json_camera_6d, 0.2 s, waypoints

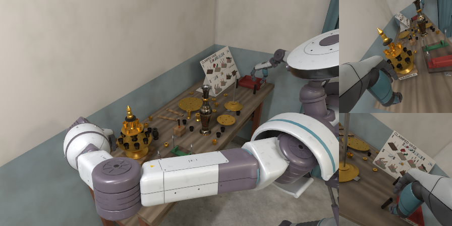R 674 -250 1836, 2 80 61, -77 -38 52, 36, tips 21 30 153, 30 86 154, 6 86 154. L -288 188 1159, 7 83 55, -20 56 -81, 43, tips 21 -26 153, 30 -89 155, 5 -90 155. Base. Camera 983, -7 -83 -56
{"right": {"position": [0.674, -0.250, 1.836], "rotation": [-0.641, 0.473, -0.605, -0.768, -0.378, 0.517], "gripper": 0.036, "thumb": [0.021, 0.030, 0.153], "index": [0.030, 0.086, 0.154], "middle": [0.006, 0.086, 0.154]}, "left": {"position": [-0.288, 0.188, 1.159], "rotation": [0.978, 0.051, -0.203, -0.197, 0.556, -0.808], "gripper": 0.043, "thumb": [0.021, -0.026, 0.153], "index": [0.030, -0.089, 0.155], "middle": [0.005, -0.090, 0.155]}, "base": [0.000, 0.000, 0.000]}

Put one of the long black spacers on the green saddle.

{"right": {"position": [0.670, -0.237, 1.844], "rotation": [-0.636, 0.473, -0.610, -0.772, -0.377, 0.512], "gripper": 0.036, "thumb": [0.022, 0.031, 0.153], "index": [0.030, 0.086, 0.154], "middle": [0.006, 0.086, 0.154]}, "left": {"position": [-0.287, 0.187, 1.159], "rotation": [0.978, 0.050, -0.204, -0.197, 0.556, -0.808], "gripper": 0.044, "thumb": [0.021, -0.025, 0.153], "index": [0.030, -0.090, 0.154], "middle": [0.005, -0.089, 0.155]}, "base": [0.000, 0.000, 0.000]}
